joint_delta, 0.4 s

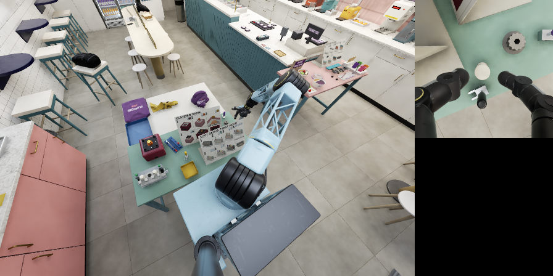R joints 66 75 26 77 -11 40 -17, 602 -504 151, 18 30 -94, 86 -51 0, 39, tips 0 -32 176, 30 124 157, 0 30 178, -30 125 157. Torso joints 866. Base. Camera 0 167 1164, 47 -28 -84, -51 -86 0

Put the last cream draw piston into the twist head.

R496516497490499494498499t500501500i500500500m500500500r500500500 B500500500
